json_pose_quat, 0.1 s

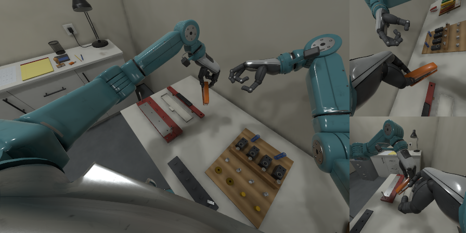R 542 -80 299, -57 42 -71, 60 80 0, 19, tips 17 23 106, 17 71 108, 6 44 74. L 582 30 249, 0 0 -100, -31 95 0, 3, tips 15 -35 124, 15 -62 125, 7 -44 63. Base. Camera 134 24 586, 56 20 -80, 33 -94 0
{"right": {"position": [0.542, -0.080, 0.299], "rotation": [0.364, -0.292, -0.876, -0.120], "gripper": 0.019, "thumb": [0.017, 0.023, 0.106], "index": [0.017, 0.071, 0.108], "middle": [0.006, 0.044, 0.074]}, "left": {"position": [0.582, 0.030, 0.249], "rotation": [0.002, -0.159, 0.987, 0.000], "gripper": 0.003, "thumb": [0.015, -0.035, 0.124], "index": [0.015, -0.062, 0.125], "middle": [0.007, -0.044, 0.063]}, "base": [0.000, 0.000, 0.000]}

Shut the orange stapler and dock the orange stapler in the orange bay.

{"right": {"position": [0.541, -0.080, 0.300], "rotation": [0.362, -0.292, -0.877, -0.120], "gripper": 0.018, "thumb": [0.018, 0.023, 0.106], "index": [0.017, 0.071, 0.107], "middle": [0.007, 0.043, 0.073]}, "left": {"position": [0.582, 0.030, 0.250], "gripper": 0.000, "thumb": [0.017, -0.051, 0.118], "index": [0.018, -0.045, 0.119], "middle": [0.006, -0.044, 0.063]}}
